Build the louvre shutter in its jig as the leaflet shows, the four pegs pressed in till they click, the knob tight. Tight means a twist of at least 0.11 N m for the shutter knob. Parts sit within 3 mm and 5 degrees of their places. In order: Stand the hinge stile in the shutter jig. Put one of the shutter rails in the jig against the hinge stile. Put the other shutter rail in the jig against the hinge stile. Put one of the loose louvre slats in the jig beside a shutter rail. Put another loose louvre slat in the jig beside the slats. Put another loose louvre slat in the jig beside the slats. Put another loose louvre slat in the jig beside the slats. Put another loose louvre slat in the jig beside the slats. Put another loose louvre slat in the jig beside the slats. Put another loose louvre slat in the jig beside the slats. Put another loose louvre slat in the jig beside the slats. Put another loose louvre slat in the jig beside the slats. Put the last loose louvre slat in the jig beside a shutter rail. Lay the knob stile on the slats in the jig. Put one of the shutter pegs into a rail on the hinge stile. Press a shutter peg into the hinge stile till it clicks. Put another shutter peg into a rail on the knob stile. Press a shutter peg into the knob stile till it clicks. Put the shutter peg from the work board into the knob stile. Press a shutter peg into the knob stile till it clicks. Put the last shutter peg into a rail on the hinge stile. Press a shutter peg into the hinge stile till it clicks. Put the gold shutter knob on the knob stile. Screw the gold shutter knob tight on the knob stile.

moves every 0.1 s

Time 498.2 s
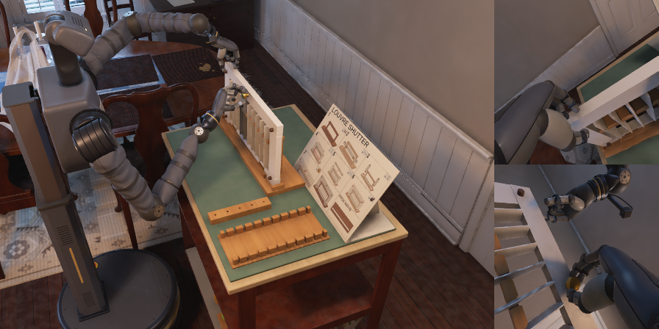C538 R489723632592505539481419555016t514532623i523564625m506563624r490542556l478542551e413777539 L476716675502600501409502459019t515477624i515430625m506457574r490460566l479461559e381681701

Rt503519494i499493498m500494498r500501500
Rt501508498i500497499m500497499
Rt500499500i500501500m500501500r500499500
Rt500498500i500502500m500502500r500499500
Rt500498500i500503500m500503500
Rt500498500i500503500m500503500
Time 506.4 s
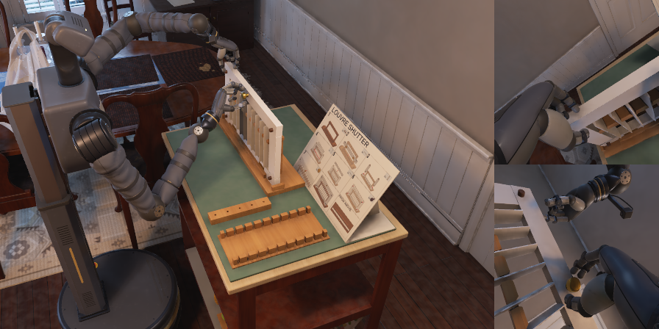C538 R489723632592505539481419555034t514522624i524571625m506572625r490540562l479539556e413777539 L476716675502600501409503459018t515477624i515430626m506457574r490460566l479461559e381681701

R497500499t501500500m500499500r500501503l500500502
R491499497r500500502l500500502
R483500493 L498509500
R476500490r500499501 L496508499
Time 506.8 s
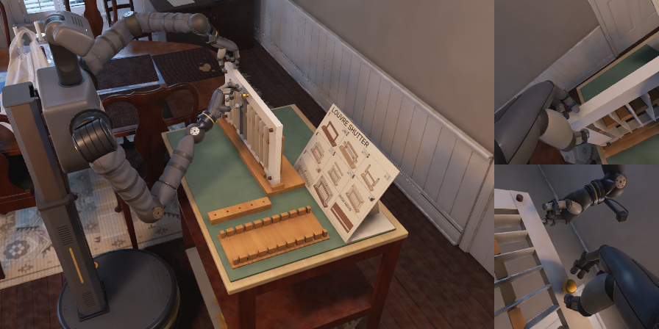C538 R484723630592505539481419555034t515522624i524571625m506571625r490541565l478539559e411778536 L475716675502600501409502459018t515477624i515430626m506457574r490460566l479461559e380681701

R470497488 L495507498
R466494487 L495504498
R465494486 L497499499
R467494486 L500491500
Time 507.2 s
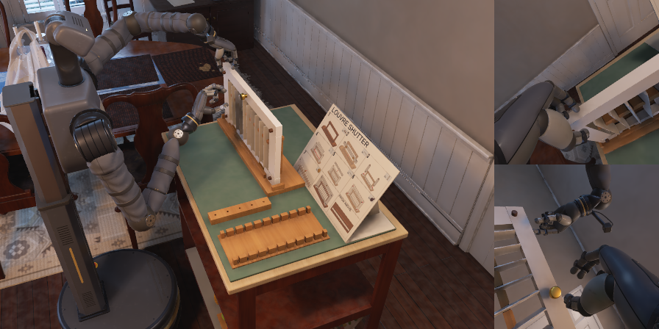C538 R470721624592505539481419556034t515522624i524571625m506571625r490540566l478539559e405780529 L473715674501600501409501459019t515477624i515429626m506457574r490460566l479461559e380681702

R473495489 L501480500
R481496492e492500490 L497471499i500501499e499485496
R490498495e497499494 L488467495e494482498
L481466492e490483500
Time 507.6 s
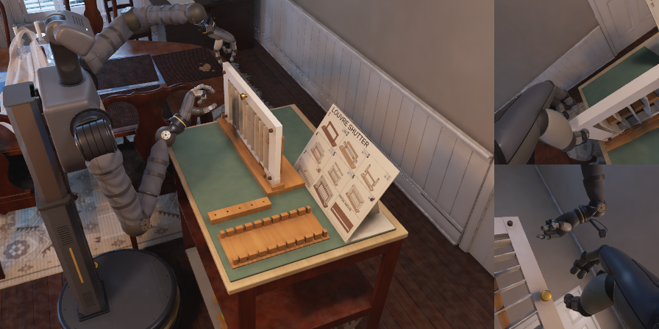C538 R462719620592505539481419555034t515522624i524571625m506571625r490540566l478539559e401780525 L472705673500600500409500460019t515477624i515430625m506457574r490460566l479461559e379675700

L477466490e489484500
L477467491
L482473493
L488481495
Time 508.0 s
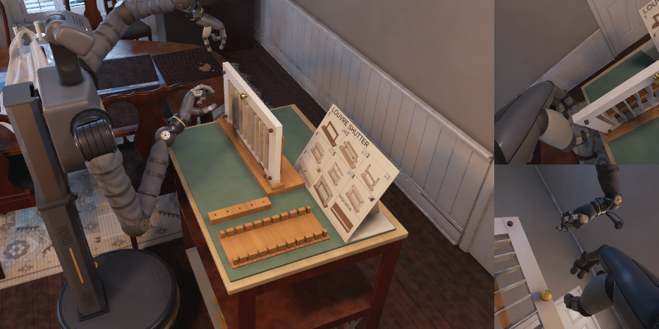C538 R461719620592505539481419556034t515522624i524571625m506571625r490540566l478539559e401781525 L462691669500600500409501459019t515477624i515430625m506457575r490460566l479461559e375669700

L494491497
hold
hold
hold
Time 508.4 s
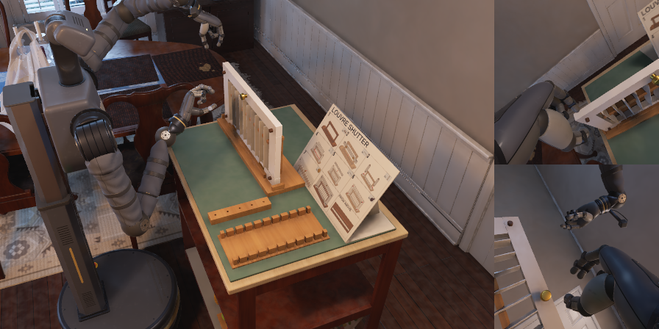C538 R462719620592505539481419556034t515522624i524571625m506571625r490540566l478539559e401781525 L461689669500600500409500459019t515477624i515430625m506457575r490460566l479461559e374668700

hold
hold
R499499499
R499499498 L500501499
hold
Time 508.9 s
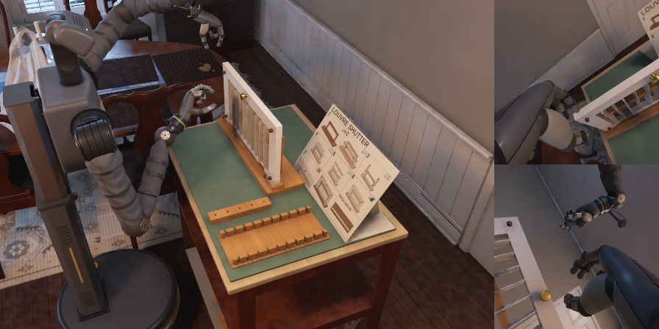C538 R461719620592505539481419555034t515522624i524571625m506571625r490540566l478539559e401781524 L461689669500600500409500459019t515477624i515430625m506457575r490460566l479461559e374668700

hold
hold
R499500500
hold
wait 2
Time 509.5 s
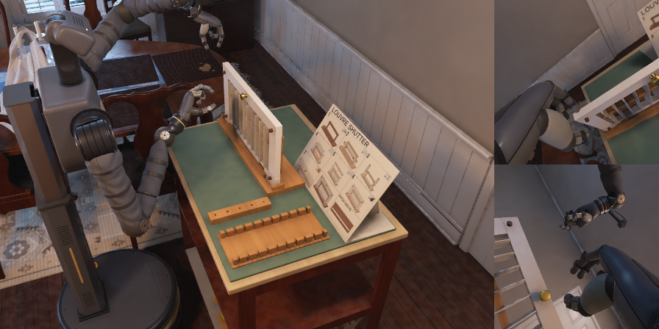C538 R461719620592505539481419556034t515522624i524571625m506571625r490540566l478539559e401781524 L461689668500600500409500459019t515477624i515430625m506457575r490460566l479461559e374668700

hold
hold
hold
hold
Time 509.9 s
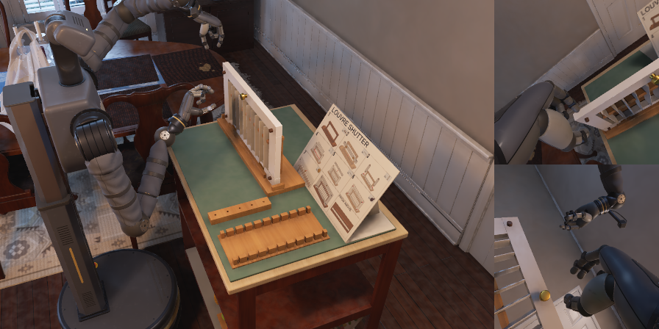C538 R461719620592505539481419556034t515522624i524571625m506571625r490540566l478539559e401781524 L461689668500600500409500459019t515477624i515430625m506457575r490460566l479461559e374668700

hold
hold
hold
hold
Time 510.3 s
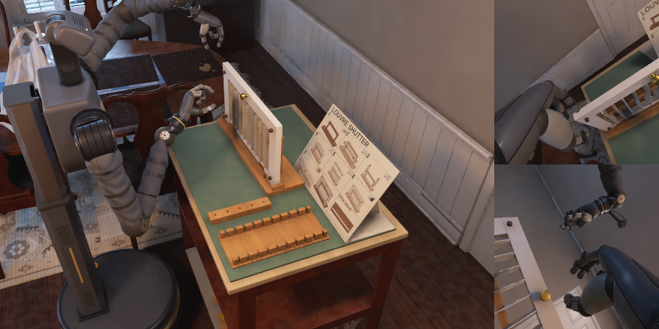C538 R461719620592505539481419556034t515522624i524571625m506571625r490540566l478539559e401781524 L461689668500600500409500459019t515477624i515430625m506457575r490460566l479461559e374668700

done
